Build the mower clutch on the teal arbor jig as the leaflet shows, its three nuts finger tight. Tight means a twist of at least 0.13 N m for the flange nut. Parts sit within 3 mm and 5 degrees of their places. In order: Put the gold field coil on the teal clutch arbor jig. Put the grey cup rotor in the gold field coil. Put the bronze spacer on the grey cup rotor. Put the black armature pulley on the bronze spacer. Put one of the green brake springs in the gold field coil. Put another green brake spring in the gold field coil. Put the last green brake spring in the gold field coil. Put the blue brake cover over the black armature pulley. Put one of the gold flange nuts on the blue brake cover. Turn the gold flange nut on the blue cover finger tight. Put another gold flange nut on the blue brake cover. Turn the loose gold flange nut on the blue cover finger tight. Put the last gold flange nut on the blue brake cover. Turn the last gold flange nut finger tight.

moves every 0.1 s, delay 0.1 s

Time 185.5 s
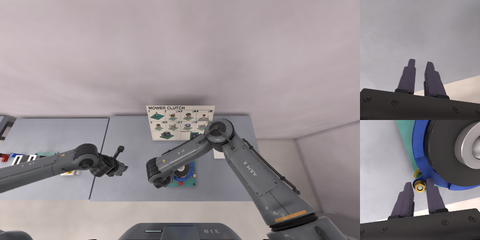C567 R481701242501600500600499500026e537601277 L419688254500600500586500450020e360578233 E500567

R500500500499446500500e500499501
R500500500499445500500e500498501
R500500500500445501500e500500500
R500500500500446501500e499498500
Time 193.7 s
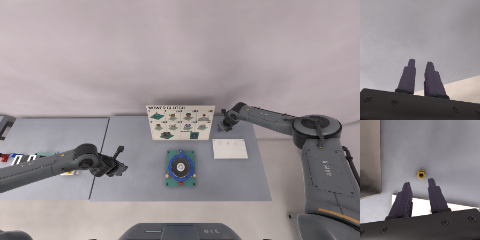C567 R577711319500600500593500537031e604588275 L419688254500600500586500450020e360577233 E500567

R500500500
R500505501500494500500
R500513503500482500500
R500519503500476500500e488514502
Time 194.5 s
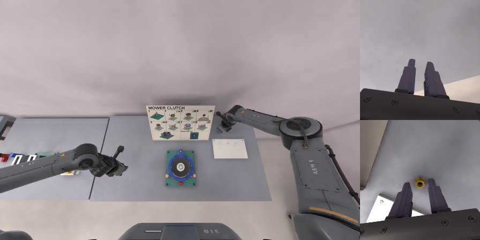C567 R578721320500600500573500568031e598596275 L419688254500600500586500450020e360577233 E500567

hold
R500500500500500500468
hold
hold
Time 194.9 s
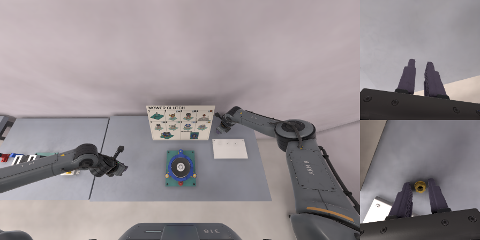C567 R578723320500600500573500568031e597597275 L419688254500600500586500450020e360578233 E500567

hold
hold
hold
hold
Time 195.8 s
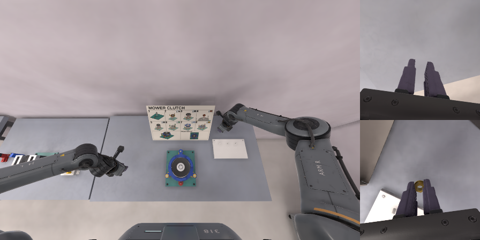C567 R578711320500600500573500568016e604588275 L419688254500600500586500450020e360577233 E500567

R499448500
R500449500
R497455498
R492464495500498500500
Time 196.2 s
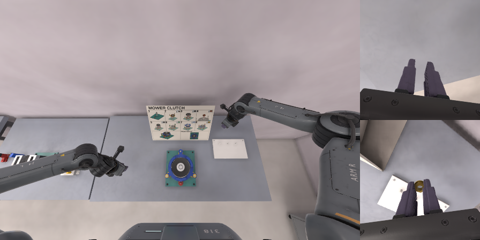C567 R577689320500600500573500568016e612575272 L419688254500600500586500450020e360578233 E500567

R480479489500489500500
R468492483499479500500
R460501479499471500500
R458505477500468500500
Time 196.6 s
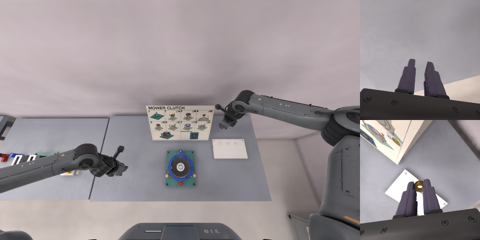C567 R565683313500600500551500586016e610571274 L419688254500600500586500450020e360578233 E500567

R458507476500467500500e476499515
R457508476499467500500
R457508477500467500500
R457508476500467500500
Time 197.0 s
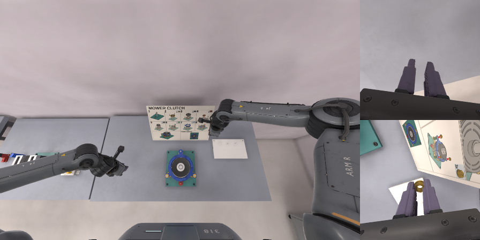C567 R546687303501600500502500600016e599572280 L419688254500600500586500450020e360578233 E500567

R457508476500467500500
R457508476499467501500
R457508476499467501500
R457508477500467500500e463512508
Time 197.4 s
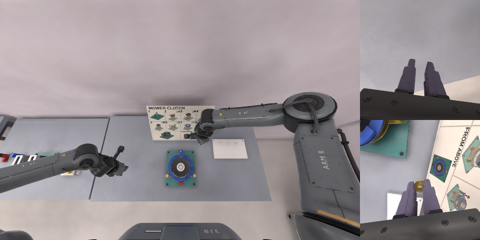C567 R529690293500600500459500591016e588574285 L419688254500600500586500450020e360578233 E500567

R457508477500467500500e462514506
R458507476500468500500e459511504
R460506479500471500500
R465507481500476500500
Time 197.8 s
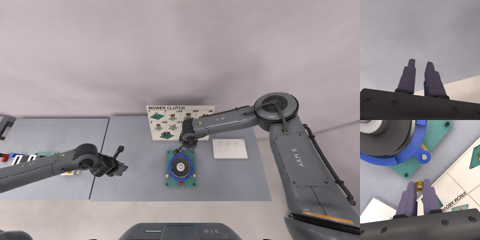C567 R508694282501600500417501556016e566579288 L419688254500600500586500450020e360578233 E500567

R478509488500487500500
R490509494500496501500
R497506498
R500502500500500500500
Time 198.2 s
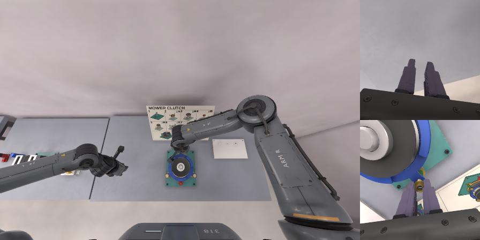C567 R502698279500600500411500545016e559582287 L419688254500600500586500450020e360578233 E500567

hold
hold
R501502500
R502505500
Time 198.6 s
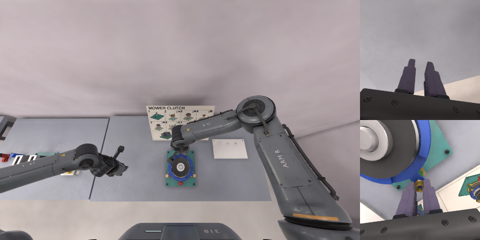C567 R502698279500600500411500545016e559582287 L419688254500600500586500450020e360578233 E500567

R501506500
R500505500500503500500
R500503500500518500500
R500501500500534500500
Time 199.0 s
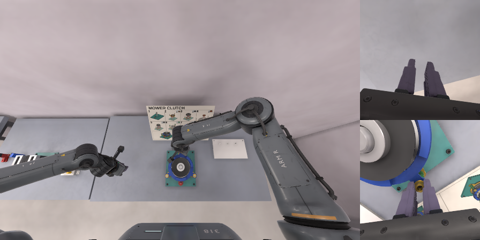C567 R502700279500600500417500555016e559584287 L419688254500600500586500450020e360578233 E500567

R500500500500545500500
R500500500500550500500
R499500500500551500500
R499500499501552500500
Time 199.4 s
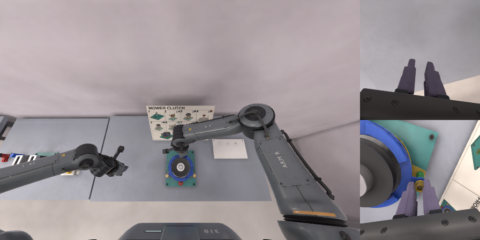C567 R502700279501600500475500597016e564592285 L419688254500600500586500450020e360578233 E500567

R499500499501552500500
R500500499500552501500
R501500499500551501500
R501500500500551500500
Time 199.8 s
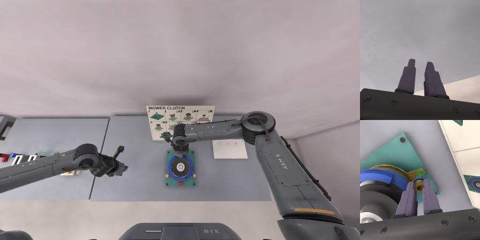C567 R502700278500600500543500590016e567597283 L419688254500600500586500450020e360578233 E500567

R501500501500552500500
R501500501500552500500
R501501502500552500500e501506498
R500501502500552500500e499500501
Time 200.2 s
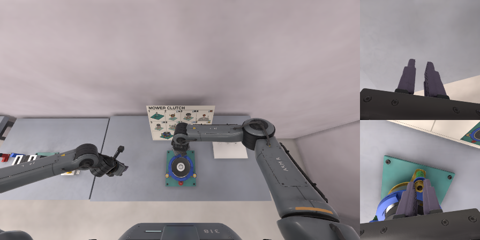C567 R502700278500600500597500524016e571604279 L419688254500600500586500450020e360578233 E500567

R500501502500552500500e498500500
R500501501501551500500e499502499
R500501501501552499500e498499501
R501501501500552500500e499501500
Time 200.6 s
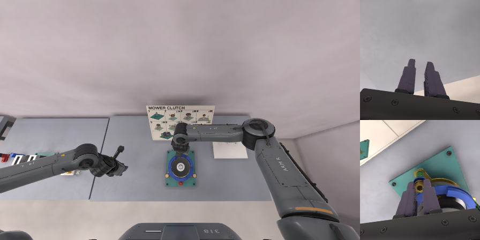C567 R502700278500600500585500448016e570604279 L419688254500600500586500450020e360578233 E500567

R501501501500552500500e499499500
R501501501500552500500e499502499
R501501501500551500500e499500500
R501501501500551499500e499502499
